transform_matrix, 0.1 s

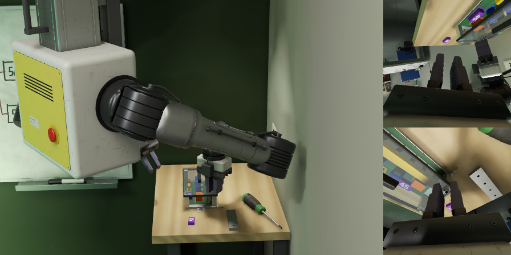R 444 17 68, 0 0 -100, 32 -95 0, 15. L 324 166 123, 10 -69 -72, 91 -23 35, 15. Base. Camera -624 -1296 884, 56 75 -34, 80 -61 -2
right matrix: 0.947 0.322 0.000 0.444 0.322 -0.947 0.000 0.017 0.000 0.000 -1.000 0.068; gripper: 0.015
left matrix: 0.404 0.909 0.105 0.324 0.691 -0.228 -0.686 0.166 -0.599 0.350 -0.720 0.123; gripper: 0.015
base: 0.000 0.000 0.000

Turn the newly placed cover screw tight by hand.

right matrix: 1.000 -0.002 0.001 0.443 -0.002 -1.000 0.000 0.018 0.001 0.000 -1.000 0.068; gripper: 0.000
left matrix: 0.404 0.909 0.104 0.324 0.691 -0.228 -0.686 0.166 -0.599 0.349 -0.720 0.123
